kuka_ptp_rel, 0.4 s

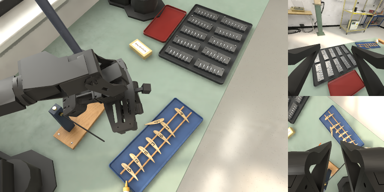R joints 43 -7 92 2 75 -171, 340 -194 270, 23 27 -94, 57 -82 -10, 18. L joints -70 -43 131 72 103 91, 269 492 334, 79 -52 -31, -53 -84 6, 66. Camera 448 -393 714, -21 46 -87, 91 41 0

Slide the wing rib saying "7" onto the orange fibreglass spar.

R: PTP_REL {A1 2.42, A2 19.11, A3 -17.47, A4 0.86, A5 18.02, A6 0.91}
R: GRIP(18.6)
